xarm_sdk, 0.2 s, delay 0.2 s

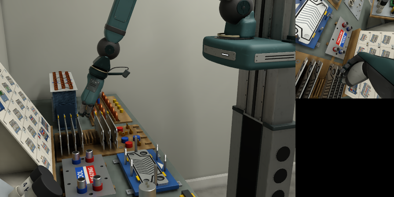R 579 -78 163, 9 -58 -81, 58 70 -43, 10, tips 15 34 125, 21 60 126, 4 59 125. Base. Camera 717 1021 526, -30 -91 -28, -95 31 0
arm.set_servo_cartesian([579.0, -77.9, 163.3, -152.1, 23.5, 152.3])
arm.set_gripper_position(92)
arm.move_thumb(15.0, 34.3, 124.8)
arm.move_index(20.8, 59.9, 125.8)
arm.move_middle(4.1, 59.5, 125.2)
base.move(0.0, 0.0, 0.0)

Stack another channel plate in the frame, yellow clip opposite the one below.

arm.set_servo_cartesian([637.8, -143.1, 155.6, -169.2, 21.3, 113.7])
arm.set_gripper_position(95)
arm.move_thumb(15.1, 34.9, 125.0)
arm.move_index(20.7, 60.0, 125.8)
